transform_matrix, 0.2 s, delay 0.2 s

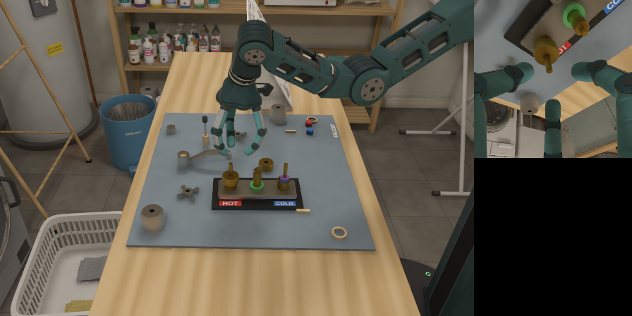R 579 261 142, 1 29 -96, -48 84 25, 45, tips 0 -31 152, 26 15 152, -27 15 152. Base. Camera 390 1001 680, 19 -78 -60, -97 -25 1
matrix: -0.877 -0.481 0.007 0.579 -0.458 0.840 0.290 0.261 -0.145 0.251 -0.957 0.142; gripper: 0.045; thumb: 0.000 -0.031 0.152; index: 0.026 0.015 0.152; middle: -0.027 0.015 0.152
base: 0.000 0.000 0.000

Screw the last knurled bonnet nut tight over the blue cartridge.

matrix: -0.698 -0.716 0.006 0.562 -0.697 0.682 0.221 0.229 -0.162 0.150 -0.975 0.125; gripper: 0.050; thumb: 0.000 -0.033 0.152; index: 0.029 0.016 0.152; middle: -0.029 0.016 0.152
